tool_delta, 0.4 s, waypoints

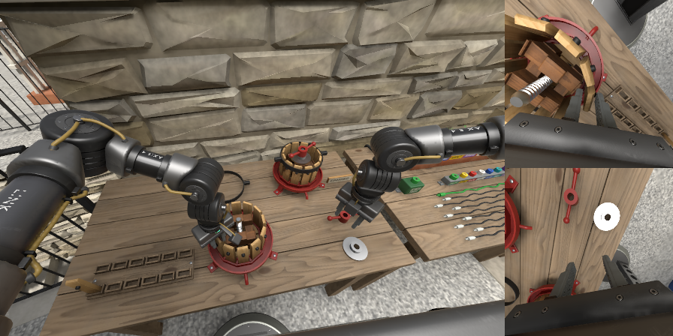R 306 563 308, -1 100 -1, 65 0 -76, 50. L -111 607 251, 0 100 0, -76 0 -65, 24. Base. Camera 774, 0 73 69, 100 0 0

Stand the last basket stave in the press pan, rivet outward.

R500500500 L491517457500500495509 B500500500
